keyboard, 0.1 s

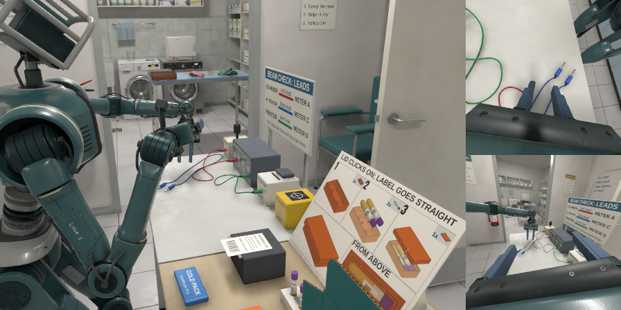R -144 274 974, 9 7 99, 95 -31 -6, 110. L -193 516 1406, -1 82 -57, -100 0 2, 33. Base. Camera 611, 0 33 94, 100 1 0

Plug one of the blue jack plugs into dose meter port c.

L> a8 f6 s7 e5
